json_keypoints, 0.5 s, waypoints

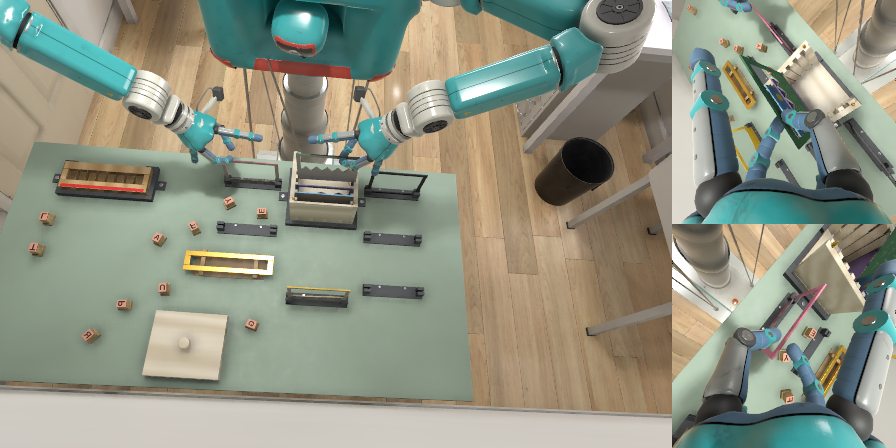R 302 -149 130, -1 58 -82, 100 1 0, 13, tips 0 -13 123, 96 0 109, 0 13 123, -96 0 109. L 347 103 222, 2 -59 -80, -100 -2 -2, 0, tips 0 5 122, 86 0 117, 0 -5 122, -86 0 117. Base. Camera 804 46 957, -39 6 -92, -5 100 8
{"right": {"points": [303.3, -218.5, 228.0, 285.4, -149.6, 130.0, 318.5, -149.2, 129.8], "thumb": [0.0, -13.3, 122.9], "index": [96.0, 0.0, 108.7], "middle": [0.0, 13.2, 123.0], "ring": [-96.0, 0.0, 108.7]}, "left": {"points": [344.5, 173.9, 318.1, 337.4, 102.4, 221.4, 357.4, 102.7, 221.8], "thumb": [0.0, 4.8, 121.9], "index": [85.6, 0.0, 117.1], "middle": [0.0, -4.7, 122.5], "ring": [-85.6, 0.0, 117.1]}, "base": [0.0, 0.0, 0.000]}

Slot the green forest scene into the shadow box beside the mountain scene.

{"right": {"points": [303.2, -218.6, 227.9, 285.4, -149.7, 129.9, 318.6, -149.2, 129.8], "thumb": [0.0, -12.6, 123.0], "index": [96.5, 0.0, 109.0], "middle": [0.0, 13.2, 122.3], "ring": [-96.5, 0.0, 108.9]}, "left": {"points": [341.6, 169.5, 314.9, 336.4, 99.0, 217.3, 356.9, 99.6, 218.0], "thumb": [0.0, -14.6, 107.3], "index": [85.6, 0.0, 117.4], "middle": [0.0, 22.6, 98.8], "ring": [-85.6, 0.0, 117.3]}, "base": [0.2, 0.0, 0.000]}
